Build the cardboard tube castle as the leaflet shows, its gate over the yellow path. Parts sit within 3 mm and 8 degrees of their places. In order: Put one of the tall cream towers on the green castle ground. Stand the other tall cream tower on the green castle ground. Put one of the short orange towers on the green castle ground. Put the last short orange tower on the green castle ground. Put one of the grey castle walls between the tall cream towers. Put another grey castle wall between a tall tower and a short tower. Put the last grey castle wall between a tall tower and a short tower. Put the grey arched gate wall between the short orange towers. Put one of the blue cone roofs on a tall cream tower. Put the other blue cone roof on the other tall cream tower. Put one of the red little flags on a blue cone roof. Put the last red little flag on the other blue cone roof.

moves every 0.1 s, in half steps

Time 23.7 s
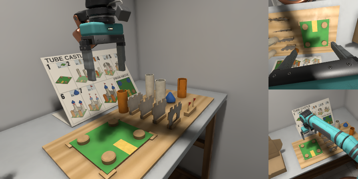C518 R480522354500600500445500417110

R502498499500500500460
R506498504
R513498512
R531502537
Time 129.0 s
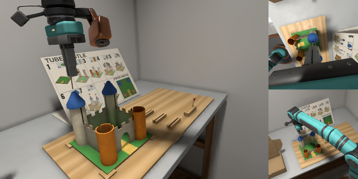C518 R455521352500600500425500566002

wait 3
R502500499
R503504501
R502512499
R502520499
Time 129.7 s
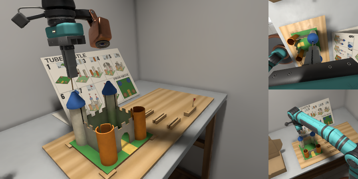C518 R455521353500600500425500566002

R501526497
R501524497
R502518499
R502508499
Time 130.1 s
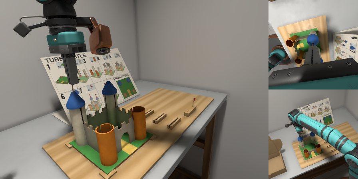C518 R455526352500600500425500566002

hold
R502500499
hold
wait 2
R503498501500500500514
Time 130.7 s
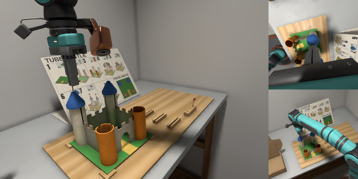C518 R455527352500600500425500566002

hold
hold
hold
R502490499
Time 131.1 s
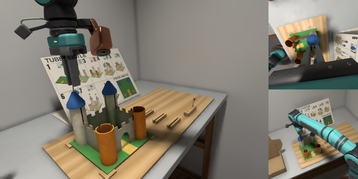C518 R455527352500600500425500566016

R502476499
R507454502
R517432506
R543438518500500500504
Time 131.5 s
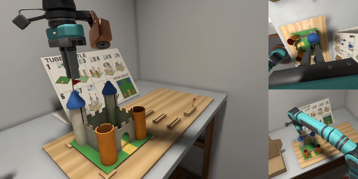C518 R456522353500600500425500566016

R579470534
R612508547
R631538558
R638552561500498500500
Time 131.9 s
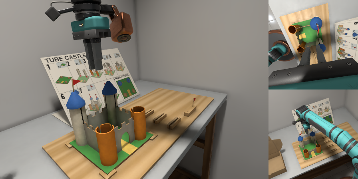C518 R473520360500600500425500566020

R641558562
R643560561
R643560561
R643560561
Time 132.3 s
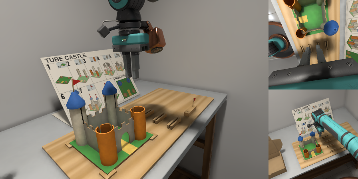C518 R499531372500600499424500565020

R641560562
R643560561
R641560562
R643560561502498499500
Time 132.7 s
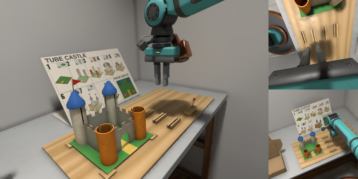C518 R525542383499600499424500565020

R643560561
R635558558
R622556552
R595546541
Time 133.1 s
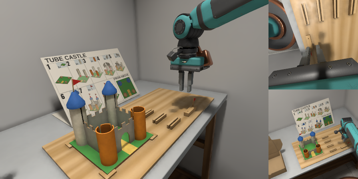C518 R549553393499600499424500565020

R564532527
R533518513
hold
hold
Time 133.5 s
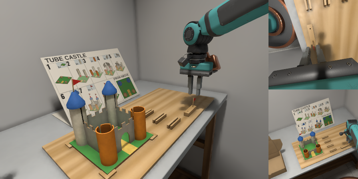C518 R557558397499600499424500565020

hold
R500502500
R500508500
R500520500
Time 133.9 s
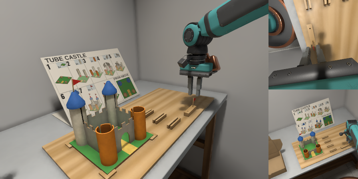C518 R557559397500600500424500565020

R502530499
R502534499
R501530497
R501520497
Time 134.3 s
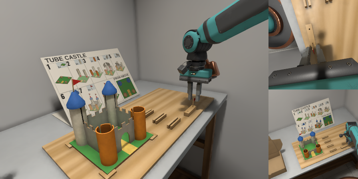C518 R557564397500600500424500565020

R501510497500500500480
hold
hold
hold
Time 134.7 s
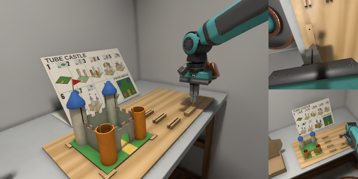C518 R557566397500600500424500565002

hold
R500492500
R500480500
R499460498
R497440497
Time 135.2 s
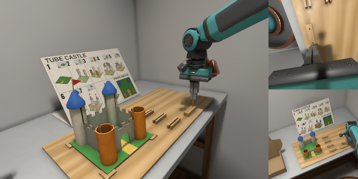C518 R557561397500600500424500565002

R476428492
R449424485
R414422475
R387422468
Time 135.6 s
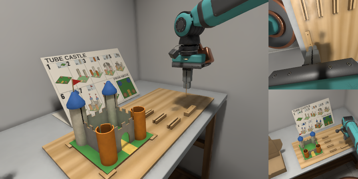C518 R546548394500600500424500565002

R369424464500502500500
R364424462
R361424461
R361424461
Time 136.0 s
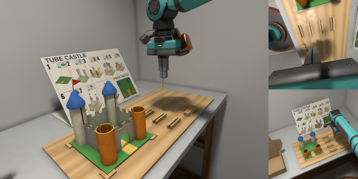C518 R521534388501600501424500565002

R359426461
R359428461
R361438461499502503500
R364452462
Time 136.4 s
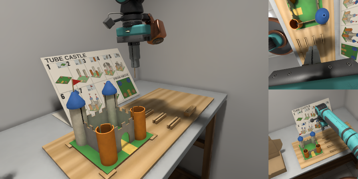C518 R496522381501600501425500566002

R376474466
R391492471
R424502480
R456504487
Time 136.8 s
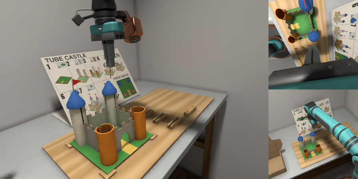C518 R479520377501600500425500566002

R483502494
hold
hold
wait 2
R503500501
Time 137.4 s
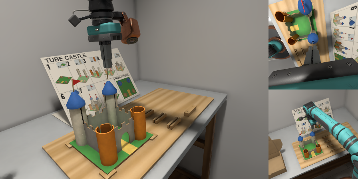C518 R476521376500600500425500566002

R503504501500502500500
R503514501
R502522499
R501526497
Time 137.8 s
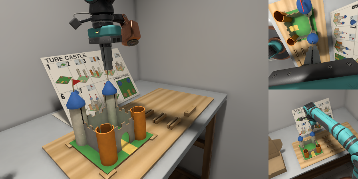C518 R476523376500600500425500567002

R501524497
R499518498
hold
R502504499
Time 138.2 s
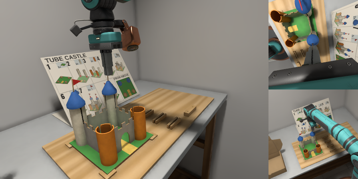C518 R476527376500600500425500567002

R502500499
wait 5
R501500497
hold
hold
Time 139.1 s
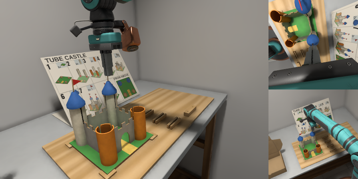C518 R476527376500600500425500567002

R502500499
hold
R502500499500500500514
hold
hold
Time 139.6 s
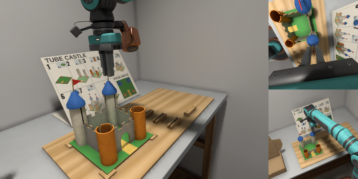C518 R476527376500600500425500567016

hold
R502494499
R502486499
R502474499
R504448499
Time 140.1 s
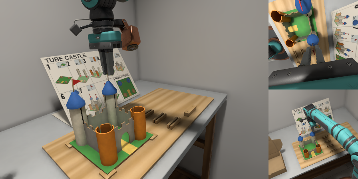C518 R476526376500600500425500567016

R507422495500500500540
R523406481500500500540
R540404465500500500540
R556418451500500500540
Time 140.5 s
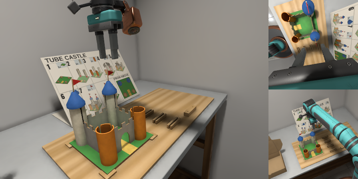C518 R478513374500600500425500567049

R558436450500500500533
R542464463
R523482481
hold
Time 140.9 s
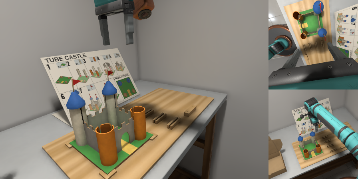C518 R487502366500600500425500567090

hold
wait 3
R504496499
hold
hold
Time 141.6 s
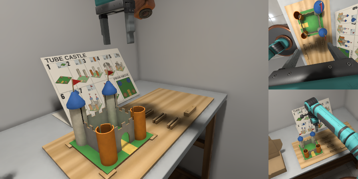C518 R487502366500600500425500567090

hold
hold
hold
hold
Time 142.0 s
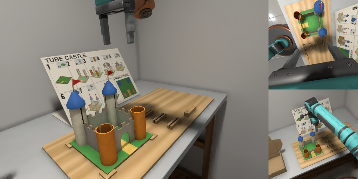C518 R487502366500600500425500567090

hold
hold
hold
hold
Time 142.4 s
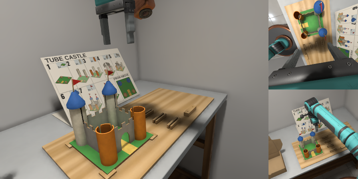C518 R487502366500600500425500567090

done
